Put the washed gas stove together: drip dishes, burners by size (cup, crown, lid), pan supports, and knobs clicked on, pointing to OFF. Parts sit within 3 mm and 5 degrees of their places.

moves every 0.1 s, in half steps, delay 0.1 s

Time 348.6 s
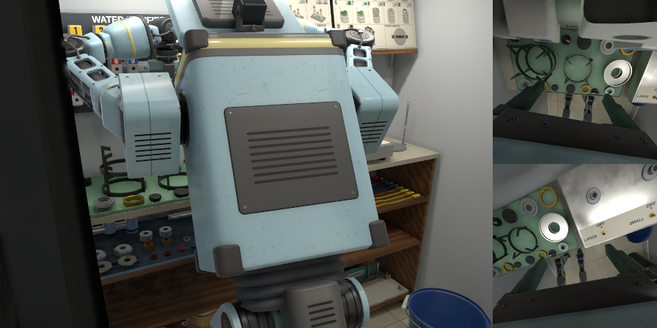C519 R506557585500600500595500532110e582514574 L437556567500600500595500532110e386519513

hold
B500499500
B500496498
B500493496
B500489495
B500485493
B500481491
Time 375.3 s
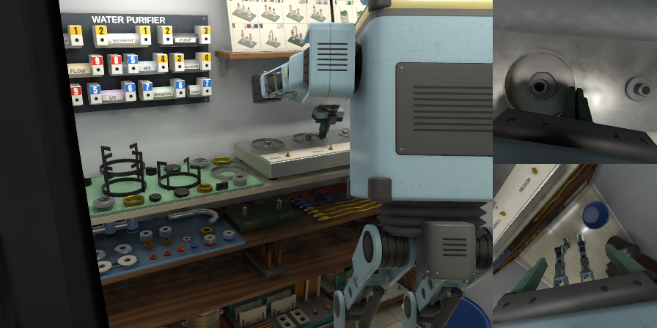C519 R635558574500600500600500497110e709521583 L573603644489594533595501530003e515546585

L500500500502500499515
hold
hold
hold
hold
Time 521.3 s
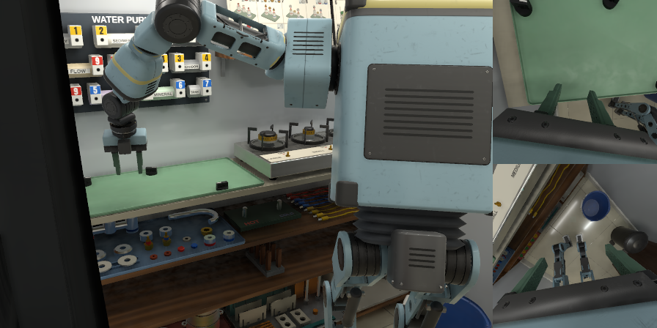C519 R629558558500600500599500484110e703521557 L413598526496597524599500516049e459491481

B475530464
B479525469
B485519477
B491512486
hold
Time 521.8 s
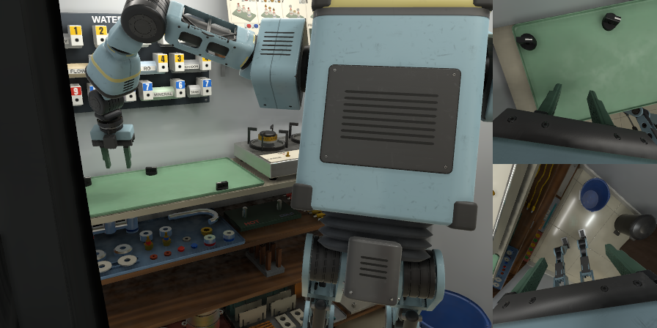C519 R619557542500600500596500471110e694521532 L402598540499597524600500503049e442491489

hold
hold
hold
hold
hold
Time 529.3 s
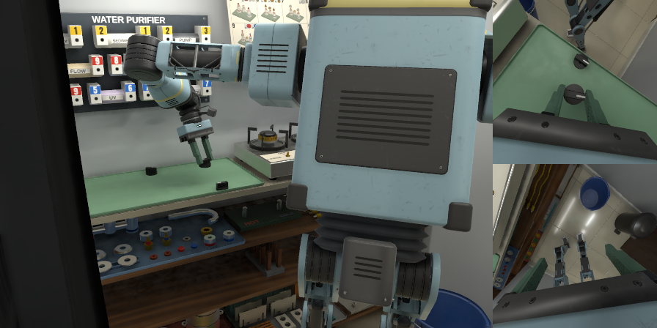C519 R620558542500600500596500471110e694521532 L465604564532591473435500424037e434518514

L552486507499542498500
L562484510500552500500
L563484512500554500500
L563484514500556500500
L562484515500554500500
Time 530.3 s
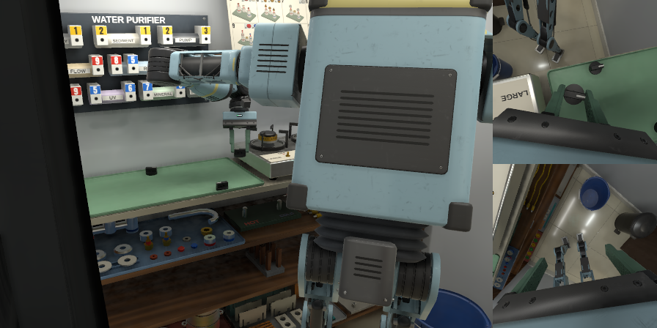C519 R620558542500600500596500471110e694521532 L495596571500591458400501502037e442527543

L562490521500554500500
L562492521500554500500
L563490523502554499500
L563490523500554500500
L561490524500554500500e567504562
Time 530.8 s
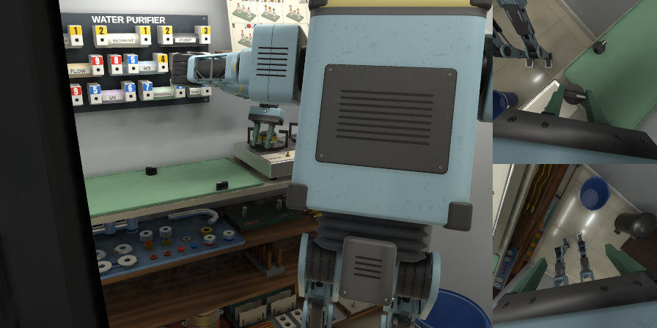C519 R620558543500600500596500471110e694521532 L511594577479591464414501551037e456531562

L559492524500554500500
L554496524502552499500
L541506516502542499500
L526514511500530500500e532496522
L511514506500518500500e520490514
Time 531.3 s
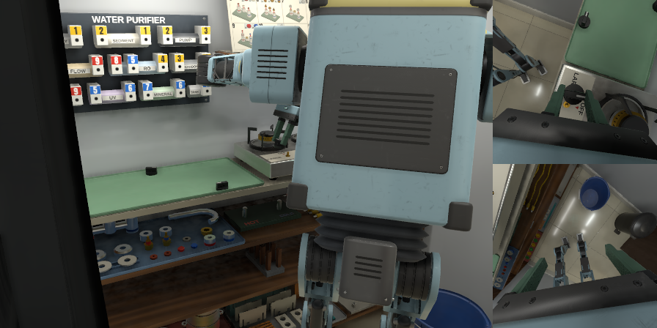C519 R620558543500600500596500471110e694521532 L526593583465591478447500585037e473532576

L503510503e507490506
L500506500500502500500e501494502
hold
hold
hold
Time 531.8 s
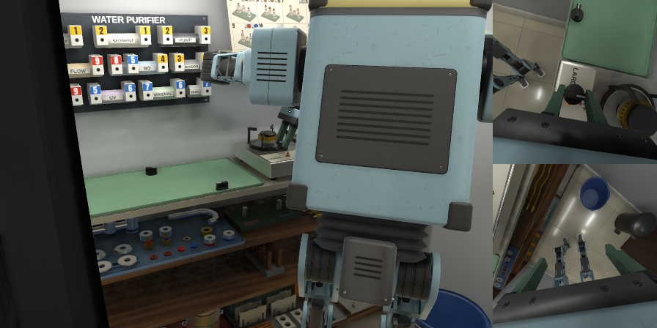C519 R620557542500600500596500471110e694521532 L528595584463591481455500589037e475530578

hold
L517502504
L531504509
L529506508
L517510504
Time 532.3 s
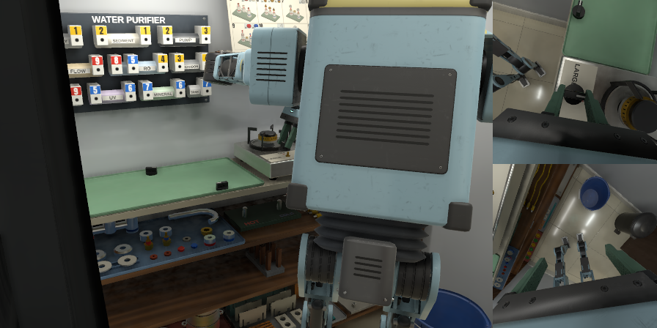C519 R620558542500600500596500471110e694521532 L531596585463591481454500589037e478531579

L507514502
L500516500
L498514501
L500512500
hold
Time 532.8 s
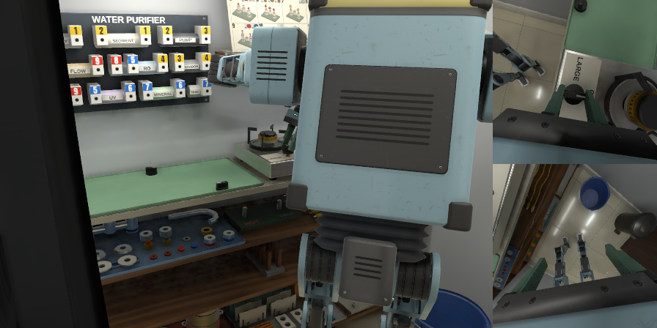C519 R620558542500600500596500471110e694521532 L533599586463591481454500589037e481533580

hold
hold
L500506500
L500514500
L500518500
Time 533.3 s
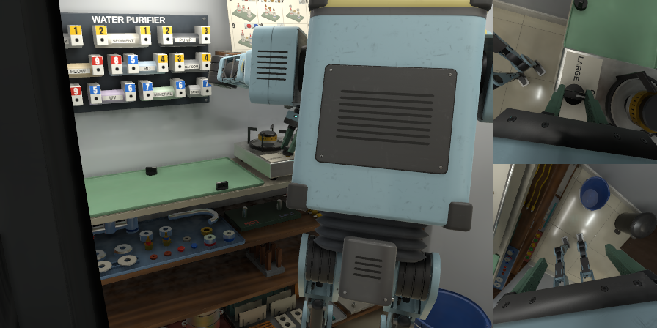C519 R620558542500600500596500471110e694521532 L533600586463591481454500589037e481533580

L502522499
L500526500
L499530498
hold
hold
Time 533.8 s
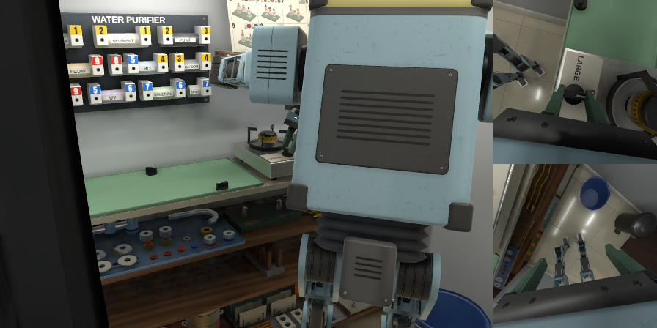C519 R620558542500600500596500471110e694521532 L533601586461590481455499589037e482534580

hold
L501518497
L499510498
L501504497
L501500497
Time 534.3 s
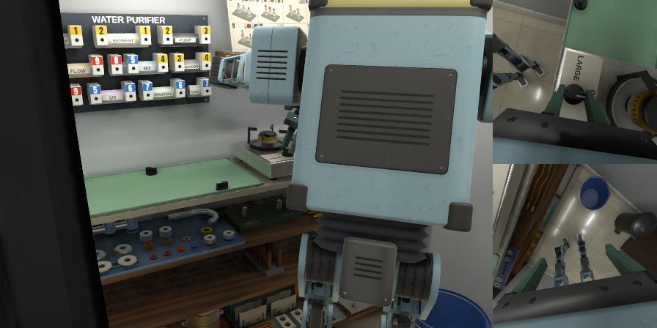C519 R620558542500600500596500471110e694521532 L533601586462590481455500589037e481534580

L502498499
hold
hold
hold
hold
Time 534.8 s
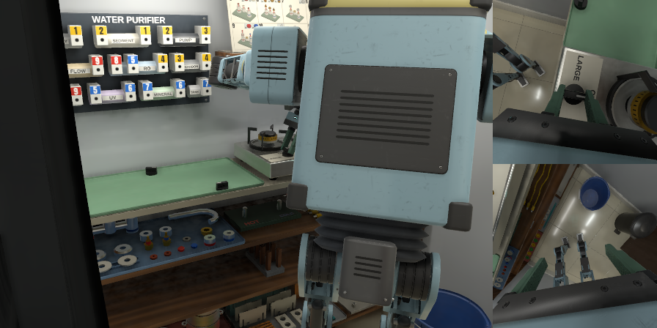C519 R620558543500600500596500471110e694521532 L533601586462590481455500589037e481534580

L500500500500500500500
hold
hold
hold
L500500500500500500514
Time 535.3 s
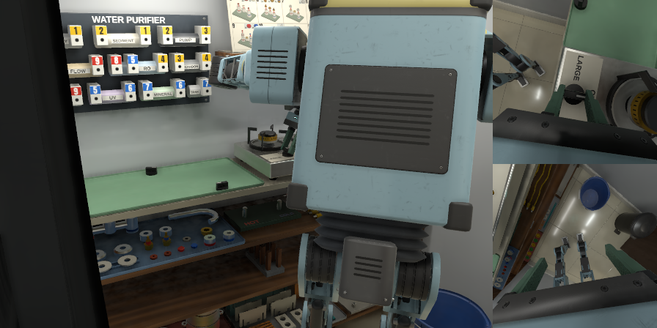C519 R620558542500600500596500471110e694521532 L533601586462590481455499589037e481534580

hold
hold
hold
hold
hold
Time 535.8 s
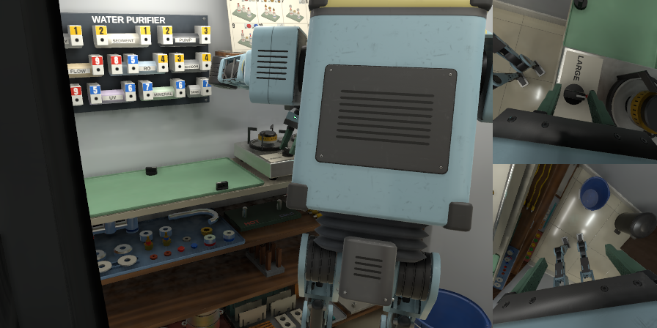C519 R620558542500600500596500471110e694521532 L533601586462590481455499589051e481534580

hold
L502500499499500498500e493522494
Le491538488
L499502498499500498500e493540488
Le495536487
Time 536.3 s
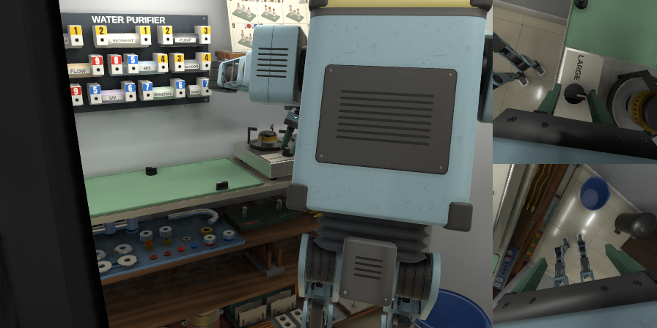C519 R620558542500600500596500471110e694521532 L533601586463591481455500589051e481538579

Le497540488
Le500532489
hold
hold
hold
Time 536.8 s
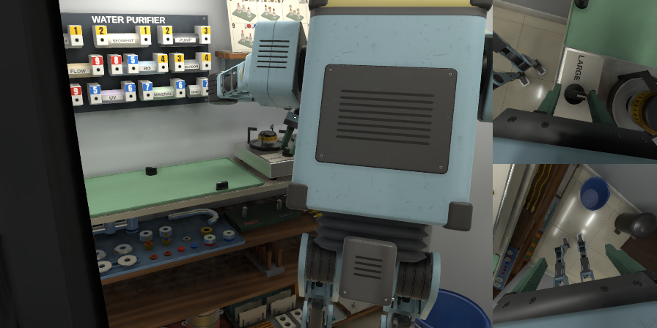C519 R620557543500600500596500471110e694521532 L533601586463591481455500589051e480546576

hold
L500496500500502500500
L496472500500506500500e497474508
L489446500500510500500e489444511
L464430501501516502500e468422502
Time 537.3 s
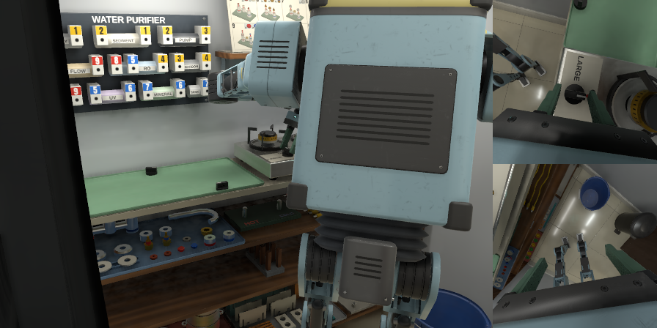C519 R620558543500600500596500471110e694521532 L533599586463591482456500590051e480544577

L436432501501524502500e449420484
L412460500500528500500e426444460
L397490500500528500500e415470441
L390510498498526501500
L390518500498526501500
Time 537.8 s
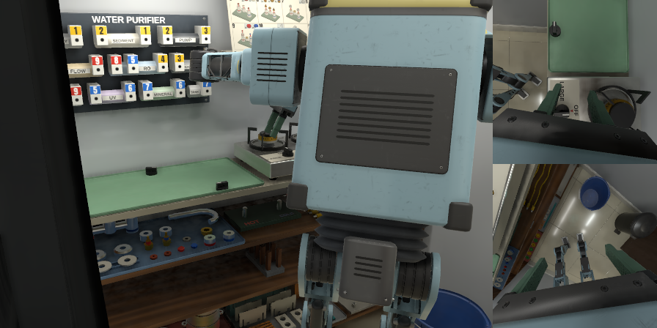C519 R620558542500600500596500471110e694521532 L515586586459591491477499597051e464528570

L392520499500526500500
L392522499500526500500
L392522499500530500500
L394522498501532502500
L394522498501532502500
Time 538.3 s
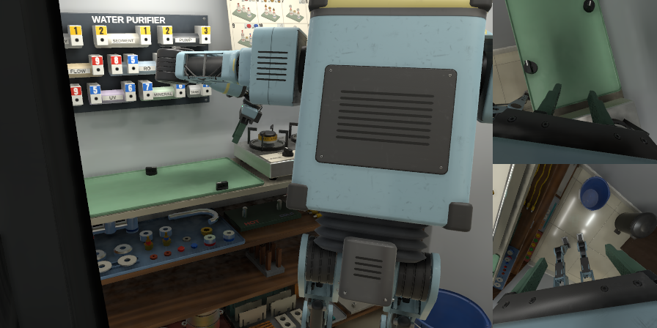C519 R620558542500600500596500471110e694521532 L482592585458591502505500600051e441525541

L394520498500532500500
L392520499500532500500
L394522498500532500500e481484413
L394522498500530500500e486484420
L393522497500528500500e492482430
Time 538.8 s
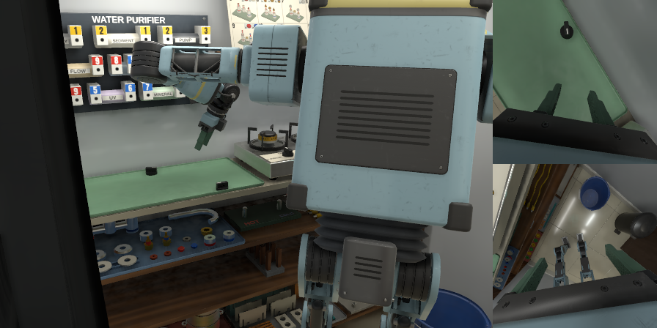C519 R620558542500600500596500471110e694521532 L456597585460591513531500595051e435521520

L393520497501528502500e496484439
L395522496501528502500e499490447
L396520498502526499500
L399524494500526500500
L426524499500526500500
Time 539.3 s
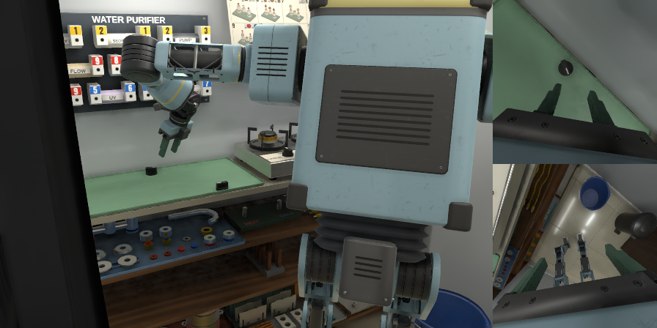C519 R620558542500600500596500471110e694521532 L428603583464591523554500584051e434517505

L460528501500522500500
L483522500500514500500
L496512500500508500500
hold
hold
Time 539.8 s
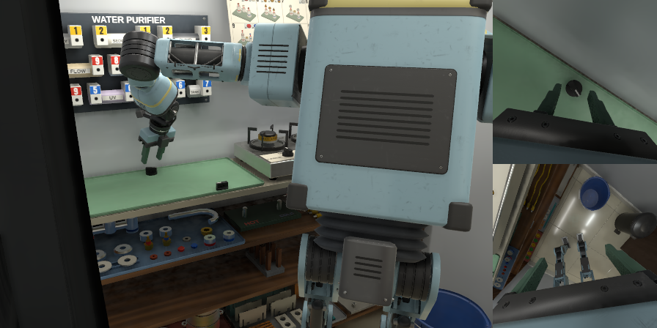C519 R620558543500600500596500471110e694521532 L416609583469591528568500574051e434516504

hold
hold
hold
L495516509
L490530513503500501500e499516524
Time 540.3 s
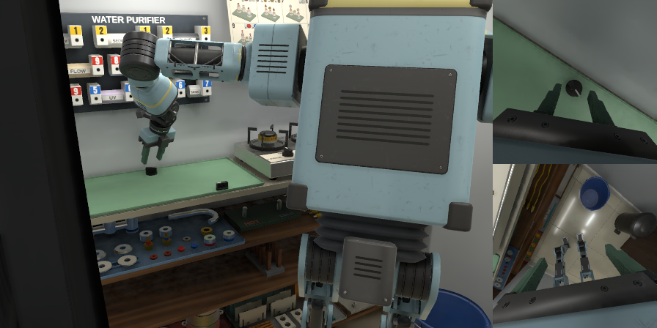C519 R620558542500600500596500471110e694521532 L416609583469591528568500574051e434516506

L491534510e499516520
L496528506e500510517
L498526501e500508517
L500524500e500508517
L500518500e501504513
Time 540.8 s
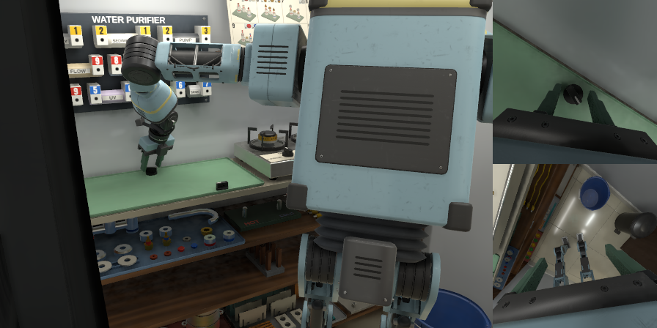C519 R620558542500600500596500471110e694521532 L415617585469590529568500573051e434519510

L500514500e500508506
Le500504500
L500500500
L501502497498500501460
L502500499500500500460
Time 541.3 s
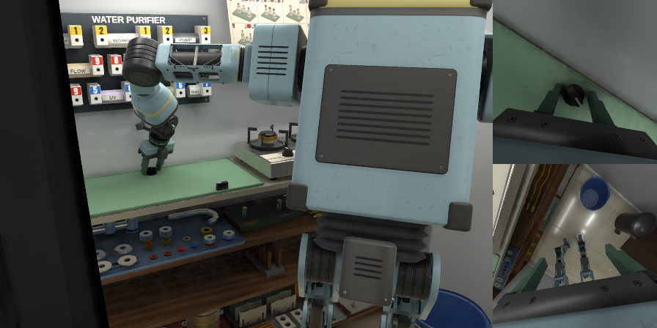C519 R620558542500600500596500471110e694521532 L415620585469590529568500574051e434520511

L500500500500500500460
L499500498500500500490
L500500500500500500490
L500500500500500500490
hold
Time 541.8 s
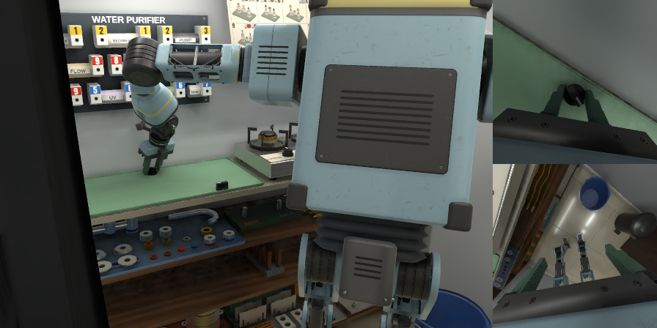C519 R620558542500600500596500471110e694521532 L415620585468590529568500573038e434520512

hold
hold
hold
L503474501
L513446501
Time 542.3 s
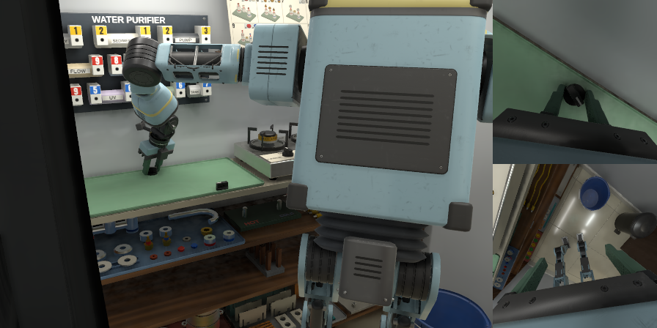C519 R620558542500600500596500471110e694521532 L415619585468590529568500573038e434519510

L545428506499496498500
L577424511500492500500
L599426513500490500500e500500489
L608434507500490500500e500506500
L613450497500488500500e500506517
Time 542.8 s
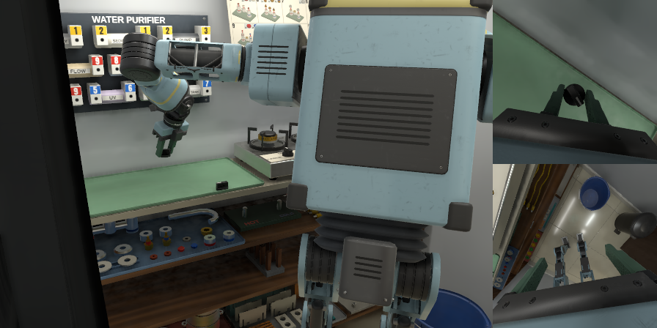C519 R620558542500600500596500471110e694521532 L430602587467590528564500577038e434517506

L619466486500482500500e500510534
L622482472500468500500e502518555
L620496462499456498500
L619508453497452499500
L617518448497454499500
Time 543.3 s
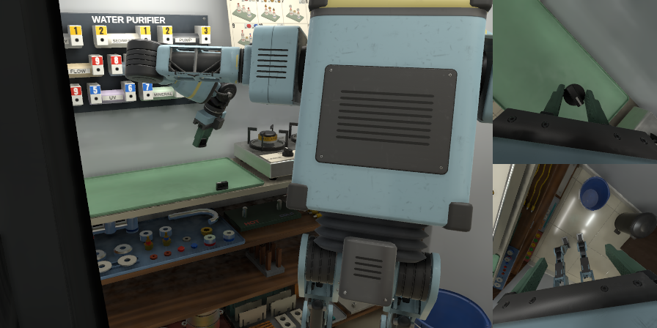C519 R620558542500600500596500471110e694521532 L462594582462590520544499590038e435520516

L619520447500456500500
L621518446500456500500
L620516449497454499500
L622514450497456499500e582534627
L623512452500458500500
